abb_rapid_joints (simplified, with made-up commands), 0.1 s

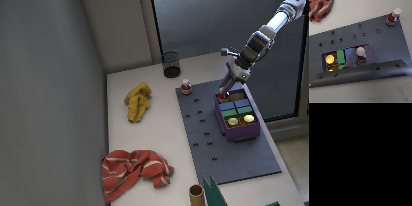R joints 96 97 -83 123 -109 66 52, 702 -261 129, 58 -19 -79, -31 -95 0, 25. Torso joints 562. Base. Camera 1277 730 1094, -21 -73 -65, -90 41 -16
MoveAbsJ [95.7,97.2,-83.4,123.3,-108.9,66.5,52.0], v10, fine, tool0;
g_MoveTo 24.9;
Set_torso [561.7];
Set_base [0.0,0.0,0.0];

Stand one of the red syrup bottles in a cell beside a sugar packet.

MoveAbsJ [95.6,95.7,-85.7,123.8,-111.8,65.6,52.9], v150, fine, tool0;
g_MoveTo 21.3;
Set_base [0.2,0.0,0.0];
